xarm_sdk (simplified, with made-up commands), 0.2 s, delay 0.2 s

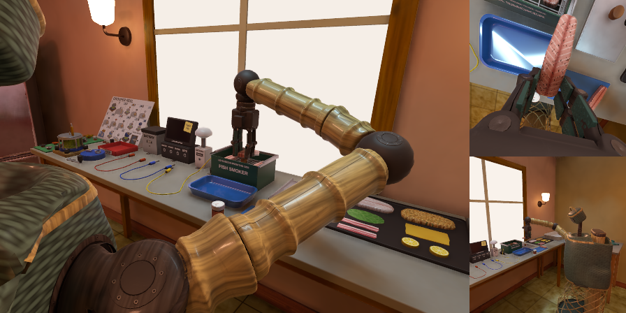R 696 -297 1053, -1 1 -100, -43 -90 0, 36. Camera -241 -377 1335, 95 11 -31, 13 -99 3
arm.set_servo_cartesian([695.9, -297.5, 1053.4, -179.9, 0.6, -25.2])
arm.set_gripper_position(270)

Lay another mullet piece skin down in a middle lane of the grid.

arm.set_servo_cartesian([797.0, -289.9, 1052.5, -179.8, 0.2, -26.1])
arm.set_gripper_position(260)
